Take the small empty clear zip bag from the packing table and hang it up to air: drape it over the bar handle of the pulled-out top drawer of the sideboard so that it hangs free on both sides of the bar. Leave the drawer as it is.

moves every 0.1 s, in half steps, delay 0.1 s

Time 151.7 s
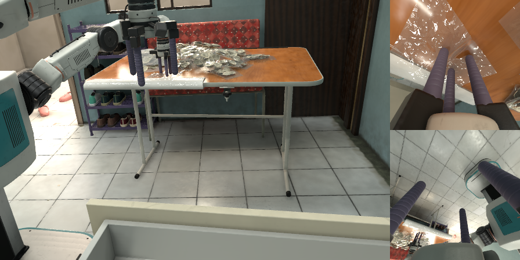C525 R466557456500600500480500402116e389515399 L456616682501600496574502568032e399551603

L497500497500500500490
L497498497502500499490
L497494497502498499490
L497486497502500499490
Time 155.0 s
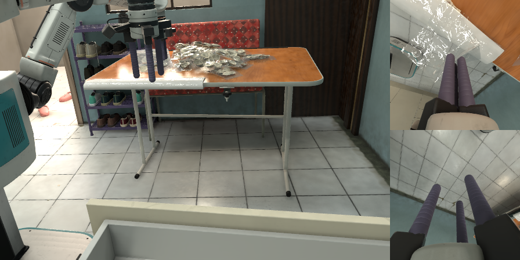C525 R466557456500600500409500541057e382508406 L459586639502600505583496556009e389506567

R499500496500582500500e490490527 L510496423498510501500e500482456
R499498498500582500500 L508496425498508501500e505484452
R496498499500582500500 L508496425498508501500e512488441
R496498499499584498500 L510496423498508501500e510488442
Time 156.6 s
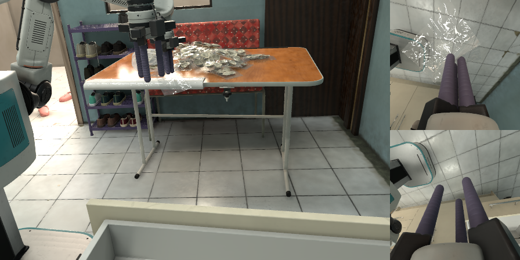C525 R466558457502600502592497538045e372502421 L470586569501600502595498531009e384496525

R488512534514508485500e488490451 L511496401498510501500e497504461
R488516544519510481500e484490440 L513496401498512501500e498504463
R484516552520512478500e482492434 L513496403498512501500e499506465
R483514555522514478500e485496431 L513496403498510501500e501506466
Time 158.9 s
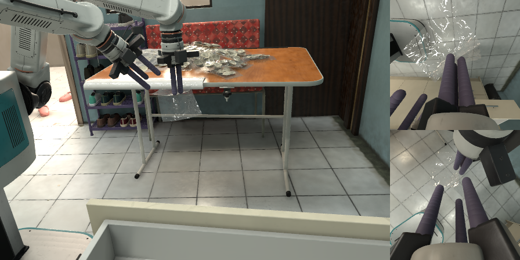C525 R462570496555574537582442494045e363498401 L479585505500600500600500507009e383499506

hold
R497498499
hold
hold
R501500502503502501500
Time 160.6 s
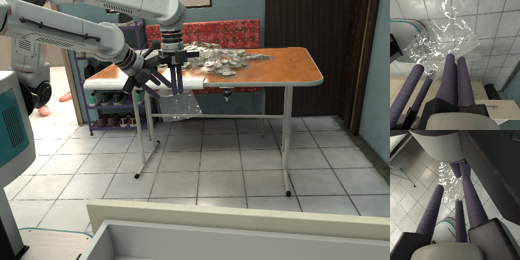C525 R469581503548570552588463469045e377506399 L479585505500600500600500507009e383499506

R504518505500500500470
R503520503
R503516501499500498492
R500510500499498498500
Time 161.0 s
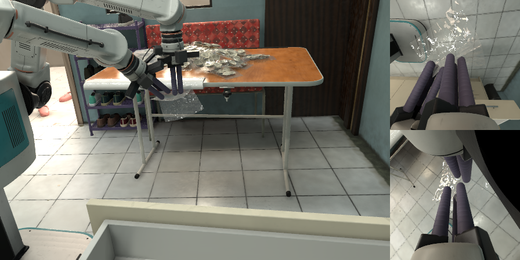C525 R470585504548570552587463469009e379507401 L479585505500600500600500507009e383499506

R497502499500498500497 L498498501500500500507
hold
L497498499
R498498501500502500504
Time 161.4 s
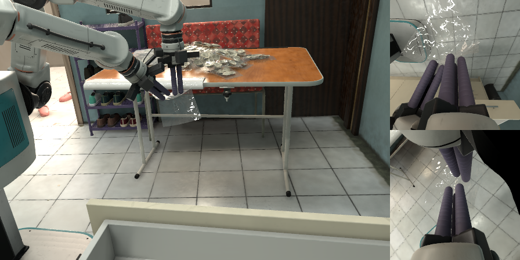C525 R470586504548570553588463470009e379507400 L479585505500600500600500507009e383499506

hold
hold
hold
hold
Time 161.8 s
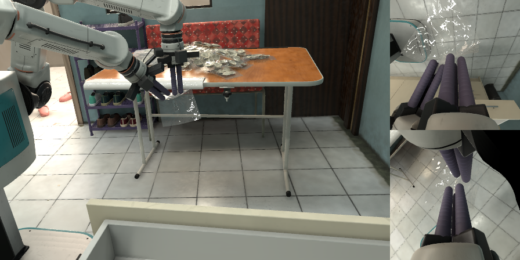C525 R470586504548570552588463469009e379507401 L479585505500600500600500507009e383499506

hold
R497498499
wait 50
R497500499 L500492500500500500510
R495500498 L501486502500500500509
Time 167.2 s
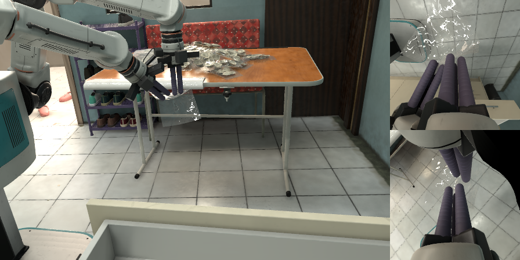C525 R470586504548570552588463469009e379507401 L479585505500600500600500507009e383499506

R494500496 L503478503
R493498492 L508470506502500499526
R496498482 L517464513
R504498469503504501500 L528460520500500500540
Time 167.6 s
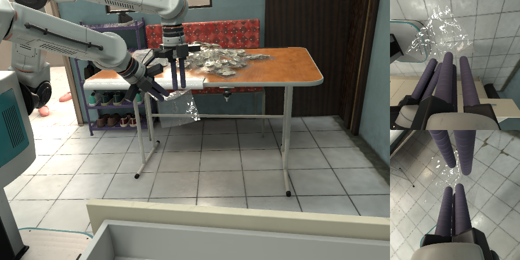C525 R469586503548570552588463469009e378507400 L481580506500600500600500507018e383499507

R517496450505506502500 L542462530500500500538
R525494437506508504500 L555468536500500500540
R532492426506510504500 L565472541500500500529
R537490422506512504500 L569474546500500500531
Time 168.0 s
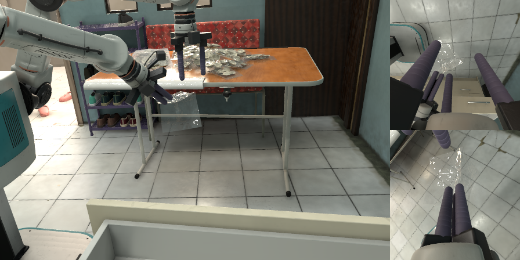C525 R475585489550569552586467462009e378509389 L494572514500600500600500507090e395503516

R536488420506512504500 L559478543
R536488420506510504500 L548482534499500498509
R536488418506510504500 L533486523
R537490418506512504500 L520490514
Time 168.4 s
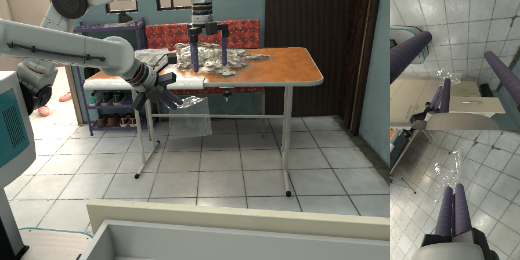C525 R483583471551569551584472454009e378515376 L505568522500600500600500507116e406509522

R538490419506512504500
R536488420506512504500
R536488420506512504500 L497498499
R536488420506510504500e503524472
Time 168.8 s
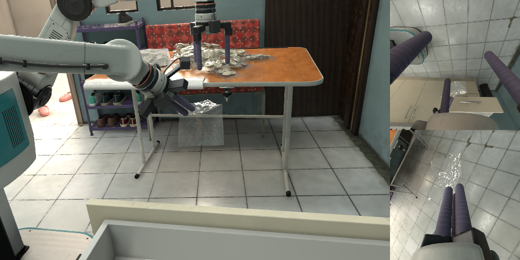C525 R492581454554568550580477445009e377520367 L506567523500600500600500507116e407510523

R538490419506510506500e504524475
R537490422506512504500e506526475
R536490420506512504500e507528477
R536490420506512504500
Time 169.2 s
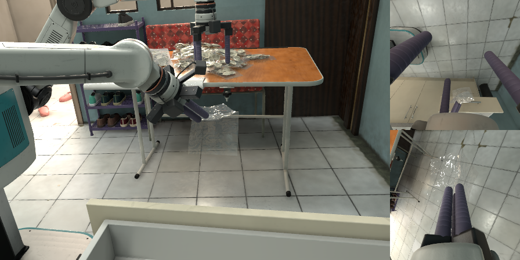C525 R501579436555568549577483438009e377525361 L506567523500600500600500507116e407510523

R538488419506512504500
R538488419506512504500
R536488420506512504500
R536490420506512504500
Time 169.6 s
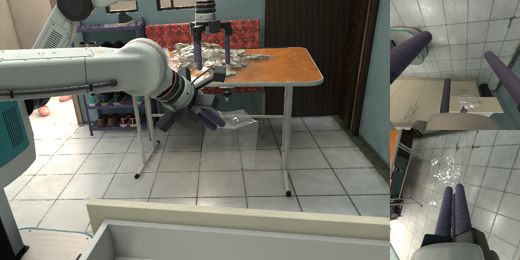C525 R508577420556568548572488432009e379529359 L506567523500600500600500507116e407510523

R537488422506512504500
R537490422506512504500
R533490423505510502500
R527492425505510502500
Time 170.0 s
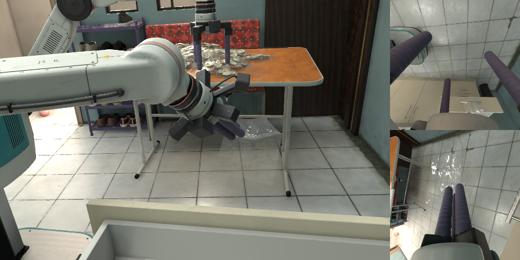C525 R517575400558568546566495425009e383535357 L506567523500600500600500507116e407510523

R519492430503508503500
R510494435503506501500
R498498439
R491498442
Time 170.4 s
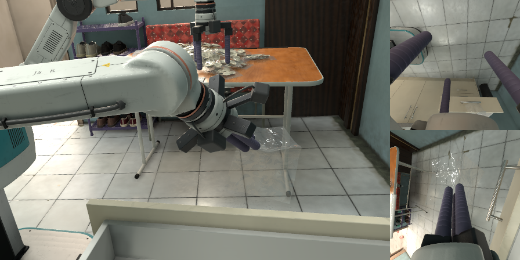C525 R520575387559567545562498422009e384538357 L506567523500600500600500507116e407510523

R490498451
R490500459
R493500473
R494498483
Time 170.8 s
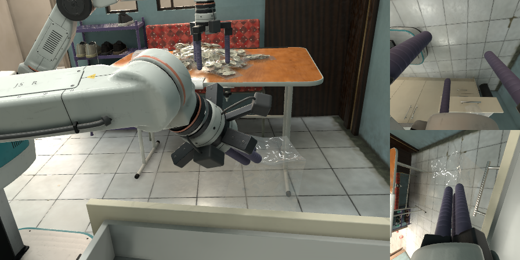C525 R519575376559567545562498422009e383541353 L506567523500600500600500507116e407510523

hold
hold
hold
hold
hold
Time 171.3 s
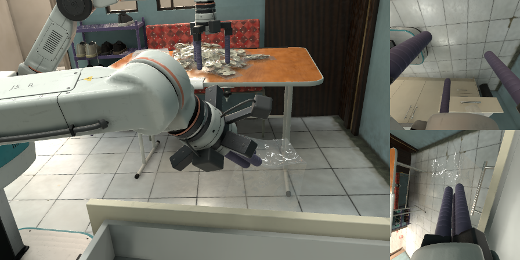C525 R518575375559567545562498422009e382541353 L506567523500600500600500507116e407510523

R497496503
hold
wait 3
R497502497
R495508491499502498500
